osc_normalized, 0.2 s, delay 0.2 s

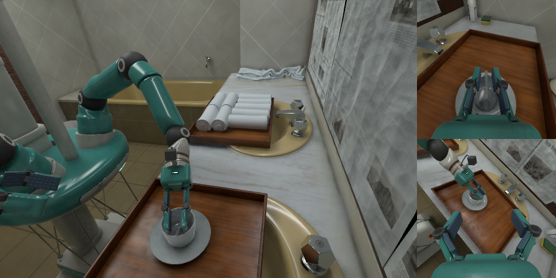R 476 -323 267, 69 47 -54, 70 -63 34, 96. L 610 -221 100, 29 -88 -37, -95 -31 0, 22. Camera 796 -478 491, -28 81 -52, 96 28 -9

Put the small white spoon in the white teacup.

[0.000, 0.000, 0.000, 0.000, 0.000, 0.000, -1.00, -0.003, 0.002, 0.059, 0.000, 0.000, 0.000, 0.54]
